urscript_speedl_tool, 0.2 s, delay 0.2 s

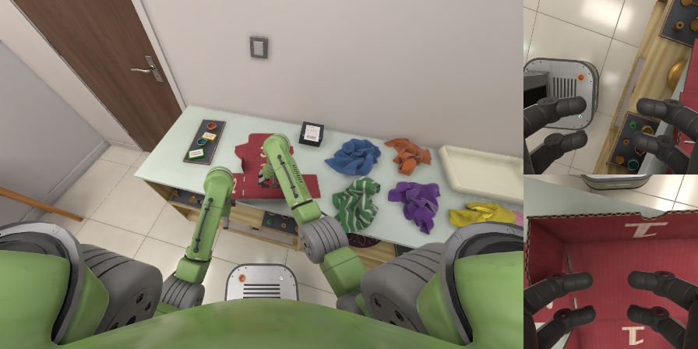R 51 690 390, 0 100 0, -100 0 2, 30, tips 18 -23 131, 18 23 131, -18 23 131, -18 -23 131. L -158 682 240, -15 99 -4, -4 3 100, 44, tips 18 30 131, 18 -30 130, -18 -30 130, -18 29 130. Base. Head 0 57. Camera 763, 0 84 54, 100 0 0

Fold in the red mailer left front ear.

speedl(in_tool([0.021, 0.000, 0.130, 0.00, 0.00, 0.00]), a=5) # right
rq_move(194) # right
set_thumb([0.000, 0.000, 0.000]) # right
set_index([0.000, 0.000, 0.000]) # right
set_middle([0.000, 0.000, 0.000]) # right
set_ring([0.000, 0.000, 0.000]) # right
speedl(in_tool([0.001, -0.001, 0.007, 0.00, 0.00, 0.00]), a=5) # left
rq_move(166) # left
set_thumb([0.000, 0.000, 0.000]) # left
set_index([0.000, 0.000, 0.000]) # left
set_middle([0.000, 0.000, 0.000]) # left
set_ring([0.000, 0.000, 0.000]) # left
set_base([0.000, 0.000, 0.00])
set_head([0.00, 0.00])
